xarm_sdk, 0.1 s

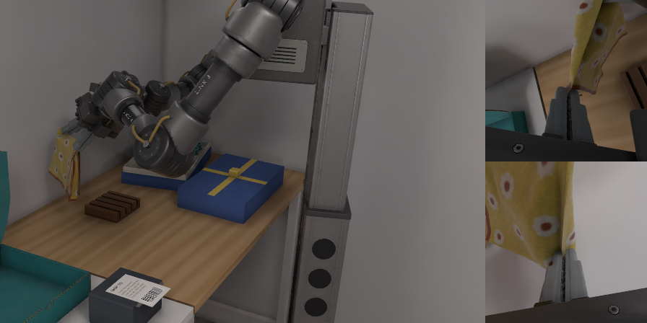R 612 -48 1006, 80 10 -59, 47 51 72, 2. L 541 63 1009, 61 -9 -79, -68 -58 -45, 2. Base. Camera 57 1490 1560, 4 -93 -36, -100 -7 7
right.set_servo_cartesian([611.7, -47.9, 1006.1, 129.2, 21.4, 113.5])
right.set_gripper_position(13)
left.set_servo_cartesian([541.3, 63.2, 1008.5, -150.1, -24.3, -62.7])
left.set_gripper_position(16)
base.move(0.0, 0.0, 0.0)

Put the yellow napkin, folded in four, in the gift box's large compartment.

right.set_servo_cartesian([611.8, -48.5, 1006.1, 129.1, 21.3, 113.3])
right.set_gripper_position(0)
left.set_servo_cartesian([541.1, 62.5, 1008.4, -150.0, -24.2, -62.7])
left.set_gripper_position(0)
base.move(0.0, 0.0, -7.0)
